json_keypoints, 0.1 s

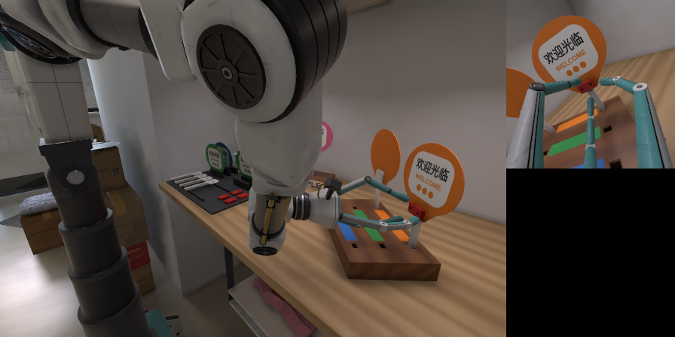R 505 -587 957, 72 -69 -8, -39 -30 -87, 42, tips 0 -27 200, 24 14 200, -23 14 200. Base. Camera -16 -716 1209, 61 73 -31, 75 -66 -4
{"arm": {"points": [418.5, -505.1, 967.0, 517.2, -578.1, 983.7, 493.2, -596.8, 930.2], "thumb": [0.0, -27.2, 199.9], "index": [23.5, 13.6, 199.8], "middle": [-23.4, 13.6, 199.7]}, "base": [0.0, 0.0, 0.000]}

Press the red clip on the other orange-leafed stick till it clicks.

{"arm": {"points": [399.6, -503.2, 989.8, 492.1, -585.9, 989.3, 466.0, -590.5, 931.7], "thumb": [0.0, -28.3, 199.8], "index": [25.0, 14.3, 199.7], "middle": [-23.7, 13.8, 199.7]}, "base": [0.1, -0.1, 0.000]}
